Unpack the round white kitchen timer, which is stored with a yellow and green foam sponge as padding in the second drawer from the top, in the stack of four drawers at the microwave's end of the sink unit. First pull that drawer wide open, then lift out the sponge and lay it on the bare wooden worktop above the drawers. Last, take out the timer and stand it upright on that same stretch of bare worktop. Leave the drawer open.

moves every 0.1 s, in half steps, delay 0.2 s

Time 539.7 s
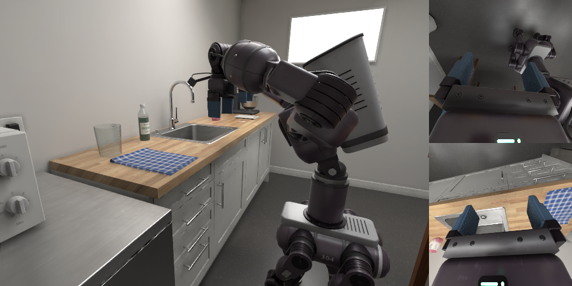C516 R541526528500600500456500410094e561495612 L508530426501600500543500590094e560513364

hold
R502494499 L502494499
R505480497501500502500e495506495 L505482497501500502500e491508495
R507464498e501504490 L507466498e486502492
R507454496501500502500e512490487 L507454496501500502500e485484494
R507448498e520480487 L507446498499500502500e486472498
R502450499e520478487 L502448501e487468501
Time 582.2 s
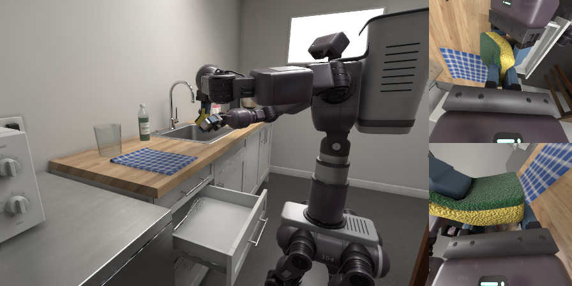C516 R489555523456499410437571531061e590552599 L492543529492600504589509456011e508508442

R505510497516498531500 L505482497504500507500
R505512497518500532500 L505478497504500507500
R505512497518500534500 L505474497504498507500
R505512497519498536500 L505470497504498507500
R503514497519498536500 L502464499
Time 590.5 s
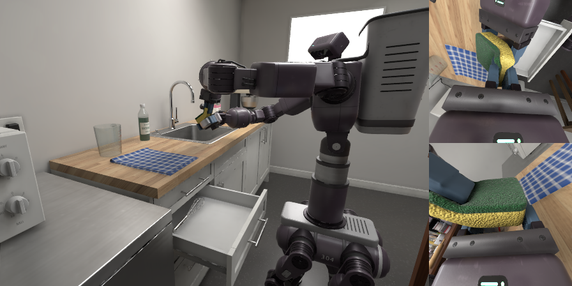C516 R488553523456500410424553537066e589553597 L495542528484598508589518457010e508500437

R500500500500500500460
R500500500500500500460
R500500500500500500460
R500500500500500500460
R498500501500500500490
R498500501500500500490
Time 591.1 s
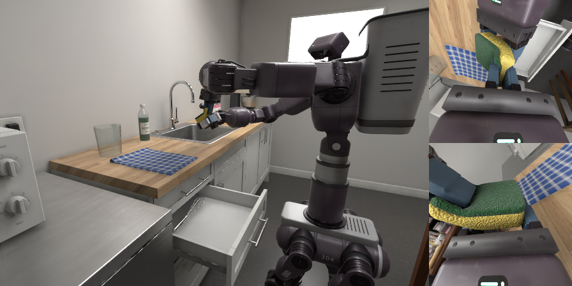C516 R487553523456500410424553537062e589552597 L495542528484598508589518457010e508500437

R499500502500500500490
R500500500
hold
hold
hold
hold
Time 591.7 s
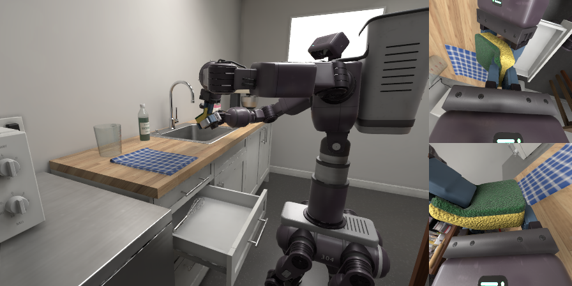C516 R487553523457500410423552537062e589552597 L495542528484598508589518457010e508500437

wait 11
R499500502502500507500 L502494501
R499500502508500517500 L500490500
R500502500512500524500 L498484501
R501504498515500529500 L498478501
R502506499516500531500 L498470501
R505508497516500533500 L498460501
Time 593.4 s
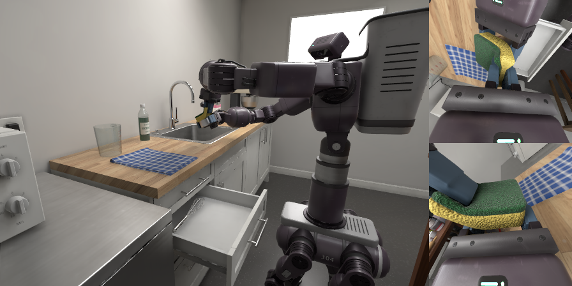C516 R487552524456500410418542539062e589553596 L495541528484598508589518457010e508500437

R505512497515500529500 L498454501
R505518497513500522500 L498454501501500502500
R507522498511498513500 L498460501
hold
hold
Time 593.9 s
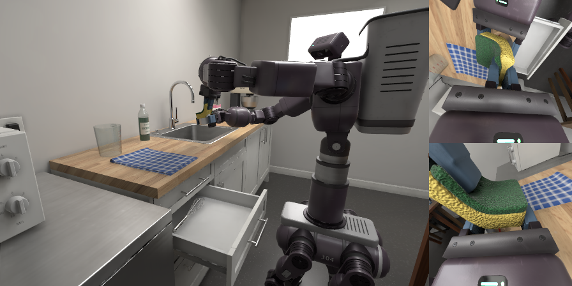C516 R487549524456498410411517543061e589554595 L495537527485599507589516457011e508498437

R505526497505500503500
hold
hold
R506526500507500506500 L495470503497498505500
R507526498508500508500 L495468505487496509500e501470521
R506526500508500510500 L494468507484496512500e501466527
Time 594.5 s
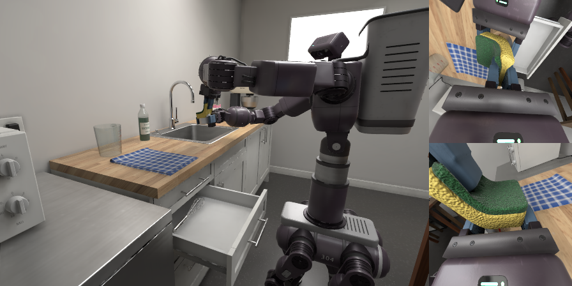C516 R487549523456499410411515543061e589554595 L495536527485599505589516457011e508497438

R507526498508498510500 L492468506487496511500e501470525
R507528496510498511500 L493470504503500503500
R507528498510500511500 L493470504522504496500
R507528496509500511500 L491470502534506490500
R509526496510498511500 L493468502536506489500
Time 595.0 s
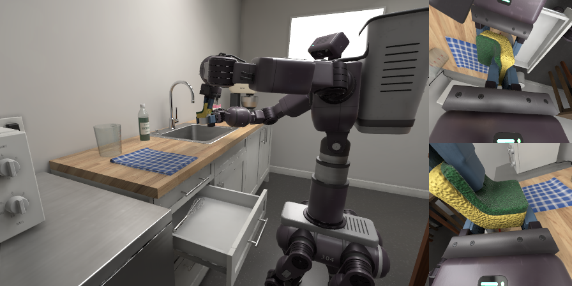C516 R486549524456498410411510544061e589555595 L495537528484599502589515456011e508496440

R509528496510498511500 L491468504534504490500
R509528496510498511500 L490468506529504491500
R510528494509498513500 L490468506510500501500
R510526494511498513500 L490468506493496511500
R510526494509498513500 L490468508486496513500
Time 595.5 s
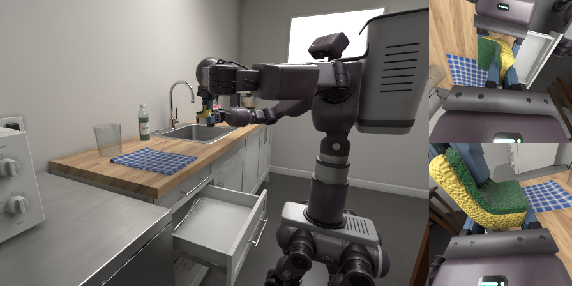C516 R486549524456499410410505544062e589555595 L494537528495597523589515456011e508501431

R510526494510498511500 L490468508489496511500
R510528492508498508500 L489470503495496509500
hold
hold
hold
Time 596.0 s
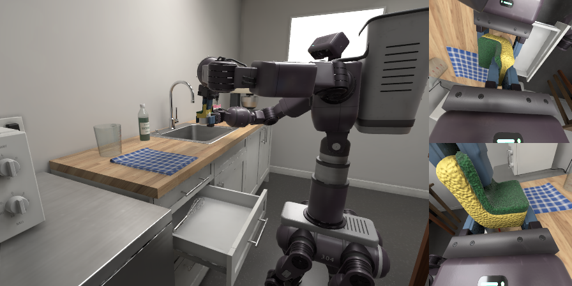C516 R486549524455499410410500545062e589555594 L494537528489599511589515456011e508499436

R510528492511498513500 L488472507505500503500
R510526492515498521500 L483476508507500504500
R513526491516498525500 L483478508510500503500
R513526489515496523500 L481478507
R515524490512496516500
hold
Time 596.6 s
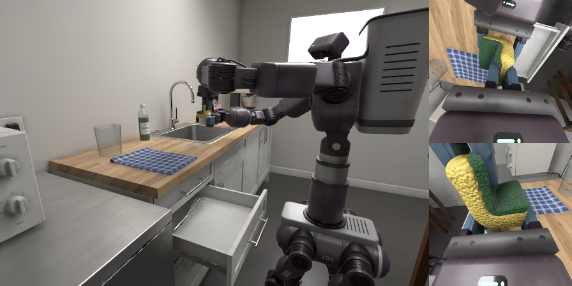C516 R486549525455499411411491545062e590556594 L493538529490599512589514456011e508500436

R516522488508496510500 L486472507
hold
hold
R516524488507496506500 L484472506514500504500
R516522486503496503500 L481472507521500499500
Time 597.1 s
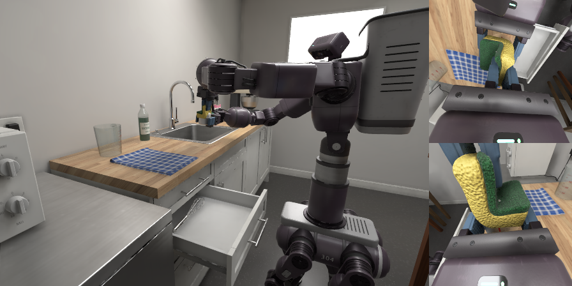C516 R486550525455499411412487545062e590556594 L493538529491599513589514456011e508500436

R514522485502496501500 L478474506528502495500
R514522487502496499500 L477474508531502494500
R516522486502496499500 L477474508523500498500
R516520486504494501500 L479474509511498505500
R516520486505494503500 L481474509497496512500
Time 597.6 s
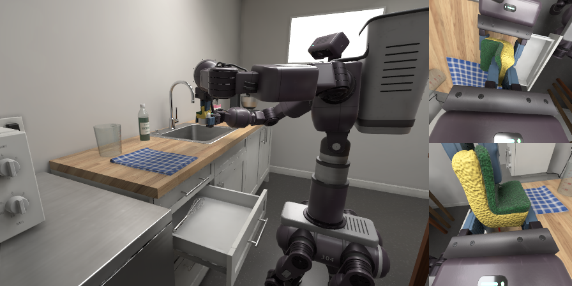C516 R485550525454499411411494546062e590556594 L492538529499596527589514456011e508504432

R517520484505496505500 L481474509483494516500
R517520484505496505500 L481476509476492520500e497456543
L481476509475490522500
L479474507478492521500
L479476507483494518500
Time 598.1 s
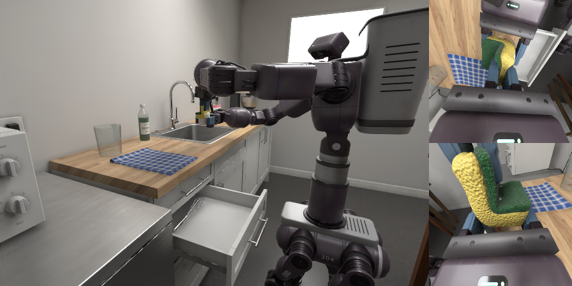C516 R485550525454499411411500546063e590555594 L491538530491599512589513455011e508498439

L479478507499496512500
R519518484510494511500 L481480507515500504500
R519516482509494513500 L480482505521502499500
R519516482509494513500 L480482505520502501500
hold
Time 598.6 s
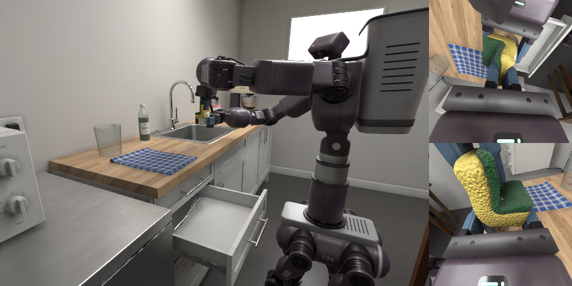C516 R485550525454499411411499546065e590556594 L490538530488599506589513456011e508498441

L482480505509498506500
hold
hold
R517514484505494505500 L489490501502498509500
R517514484501494498500 L499498498499496510500
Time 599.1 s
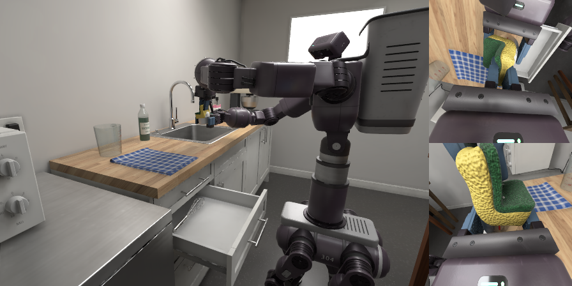C516 R485551525454499411411498546066e590556594 L490538530491599512589514456011e508499439

R517512484497496489500e502500507 L505506495497496510500
R514510487493496481500e501496511 L510510494495498509500
R511506490489496478500 L509508496496498507500
R506502491488498474500 L505502495
R504500493487498472500 L503500497
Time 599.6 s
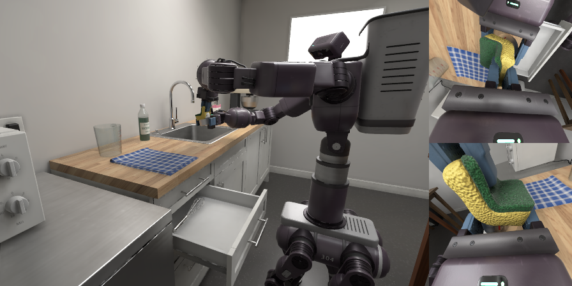C516 R487552524456500410411513544066e590555595 L493541529486599508588516456011e508500438

R503500495485498471500 L503500497
R502502499485498471500 L502500499
R500500500487500472500
R500500500490500477500
R500500500492500483500 L502498499
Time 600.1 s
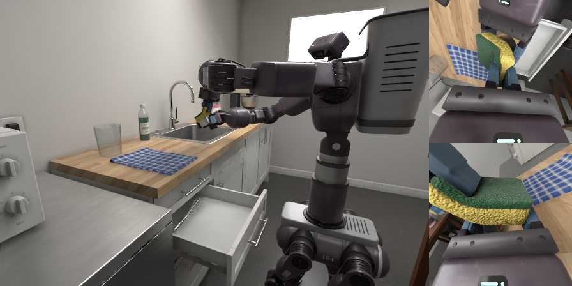C516 R487553524456500410417540540065e589553596 L494541528484598508589518457010e508499437

R498500501496500491500
R498500501
hold
hold
R499500502496500493500
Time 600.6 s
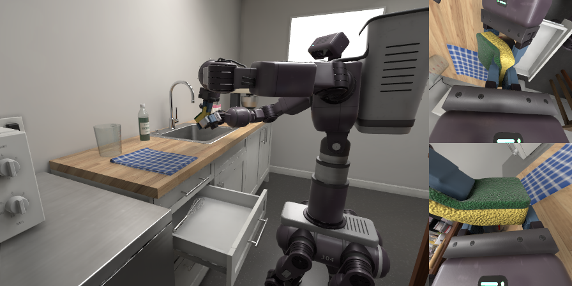C516 R487553523457500410423553537065e589552597 L494541528484598508589518457010e508499437

R499500502493500486500 L502496499
R498498501489502478500 L504494499
R498500501488502474500 L504490499
R499502502489500478490 L504480499
R499502502493500486490 L500468500
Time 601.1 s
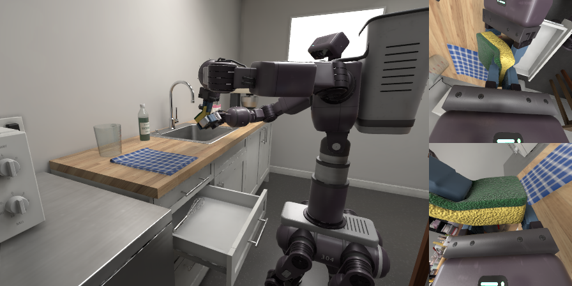C516 R487552523456500410429561534063e589551598 L494540528484598508589518457010e508499437

R498504501496500491490 L499458502
R497506503498500493490 L499452502
R499512504498502493500 L499454502
R499516504500502494500 L501460502
L503466503
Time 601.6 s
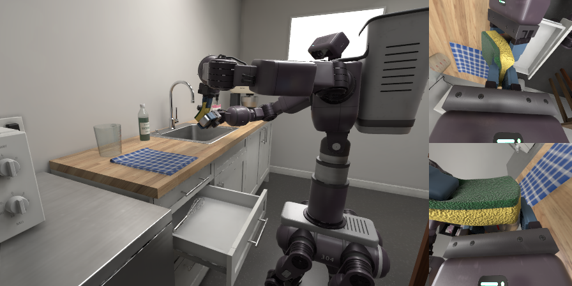C516 R487551523457499410436571530061e588550598 L493534528484598507589517457010e508496438

hold
hold
L504458501
Le502478501
L504466501
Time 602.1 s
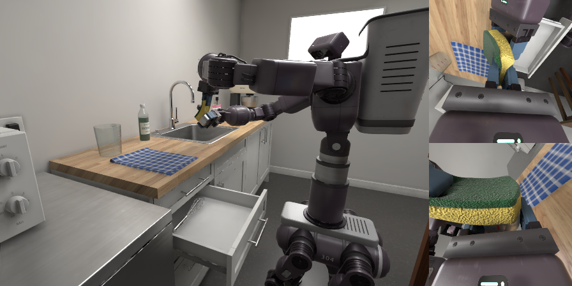C516 R487550523457499410437572529061e588549599 L493532528485599507589517457011e508495439

hold
hold
R498526506504502499500 L506466502
R499524504507502506500 L508462500
R499526504510500515500 L511456499
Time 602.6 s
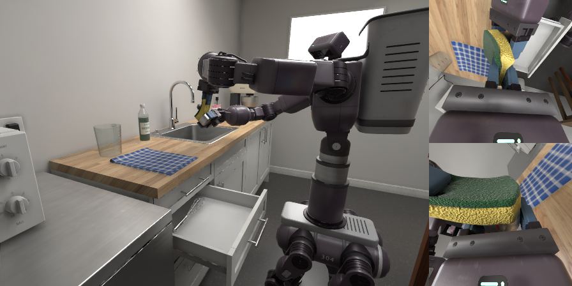C516 R487549523457499410436571529061e588549599 L493531528485599507589517457011e508494438

R498528506515500523500 L513454497
R498530506517502523500 L513454497
R500532506517502523500 L511456499
R500534506518502526500 L508460500
R498536506517502527500 L506468502
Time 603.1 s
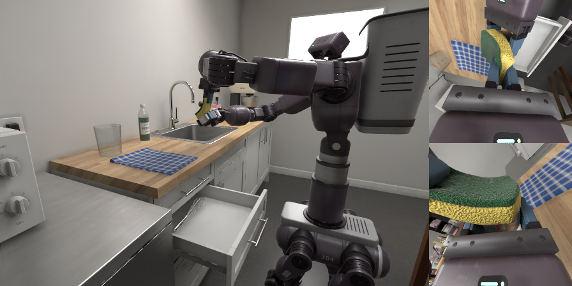C516 R487548523457498410425556535061e588550597 L495529527485599506589517457011e508494438

R498534506517502527500 L501472502
R501532504519502528500 L499472504
R501532502519502530500 L498472506
R501532502519500530500 L497476505
R504532501518500526500 L495478503
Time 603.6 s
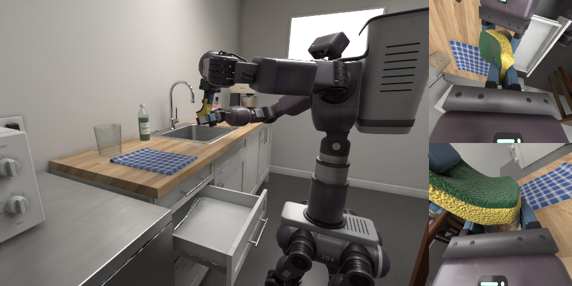C516 R487549523456498410414530541061e589553596 L495530527485599507589516457011e508494437

R504532501516500519500 L495476503
hold
R504528499506500508500
L498474501
hold
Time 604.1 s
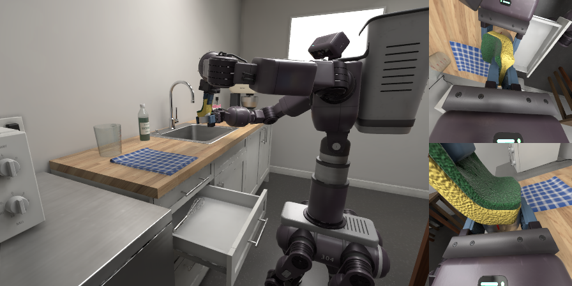C516 R486549524456499410411512543061e589554595 L495531528485599507589516457011e508495438

R506528500 L498474501504500501500
L498474501511502499500
R506528500506500502500 L496474501518502496500e502500478
L493476502525504492500e503508468
R506528500506500502500 L491478504532506488500e504516464
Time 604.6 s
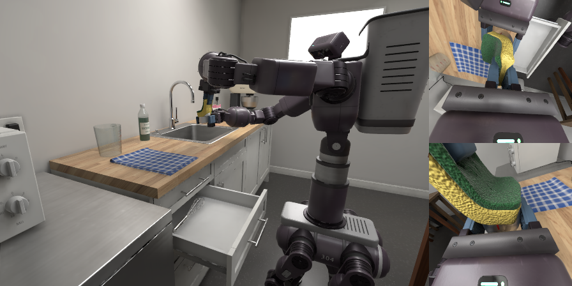C516 R486549524456498410411511543061e589554594 L495531528487599509589516457011e508495437

R504528499504500501500 L491478502535506487500e505522458
R505526497 L489478501532504490500e504520462
L489478503518502496500e503504482
L490476506501498504500e499488504
L492474508484494512500e497472526
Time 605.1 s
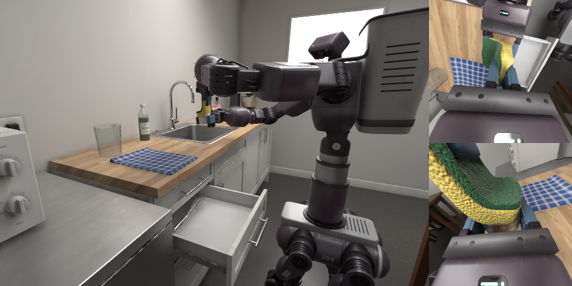C516 R486549524456499410411514544061e589554595 L493531528499595532589516456011e509502429

R509526496506498508500 L490478506475494516500e495466540
L488478507473494517500e496462545
R509526496508498508500 L488480507473492517500e498464547
R509524496508498510500 L488476507474492518500e501466544
R510524494508498510500 L486478507479494515500e501474534
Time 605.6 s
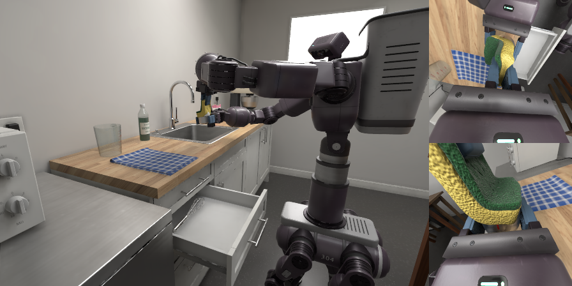C516 R486550524456499410411514544061e589554595 L492532529489599512588515456011e508496439

R510526492509500513500 L484482506496498507500e501488511
R510526494512498518500 L480486505515502500500e500502485
R510522492512498518500 L481486503522502496500e501508473
R513522491510498515500 L483486502521502497500e500508475
R513520491 L486484505e500502484
